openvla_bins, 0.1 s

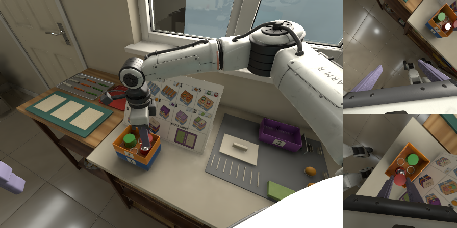R -91 86 557, 0 72 69, -10 -69 72, 43. L -348 151 261, 0 72 70, 91 -28 29, 128. Base. Head -24 44. Camera 584, 0 -72 -70

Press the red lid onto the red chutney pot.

127 129 130 128 128 128 66 128 128 128 128 128 128 255 128 128 128 128 128
